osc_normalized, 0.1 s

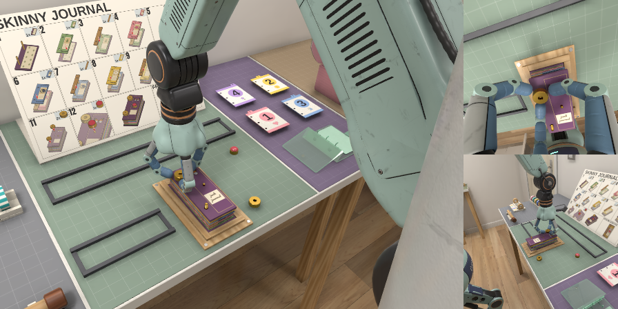R 448 -8 46, 0 -1 -100, -71 -70 1, 29, tips 0 -23 132, 19 11 132, -20 11 132. Base. Camera -40 278 582, 59 -50 -64, -59 -80 7

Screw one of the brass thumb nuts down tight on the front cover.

[0.000, 0.000, 0.000, 0.007, 0.004, 0.361, 0.57, 0.000, 0.000, 0.000, 0.000, 0.000, 0.000, 0.000, 0.000, 0.000, 0.000, 0.000, 0.000]
